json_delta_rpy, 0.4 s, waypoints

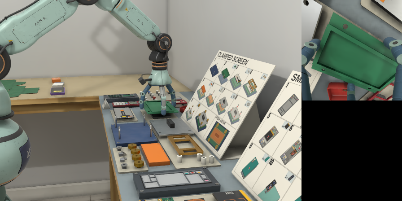R 549 183 44, 0 0 -100, 1 100 0, 130, tips 0 -71 148, 65 36 147, -65 36 147. Base. Camera 250 -1191 410, 18 95 -24, 98 -19 -1

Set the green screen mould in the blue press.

{"arm": {"position": {"x": -38.4, "y": -60.8, "z": 32.7}, "rotation": {"roll": 0.1, "pitch": 0.0, "yaw": 0.0}, "grip": 0.81, "thumb": {"thumb_x": 0.0, "thumb_y": 13.1, "thumb_z": 2.0}, "index": {"index_x": -27.0, "index_y": -10.0, "index_z": 3.0}, "middle": {"middle_x": 28.0, "middle_y": -10.0, "middle_z": 3.0}}, "base": {"forward": 0.0, "left": -0.1, "turn_left": 0.0}}
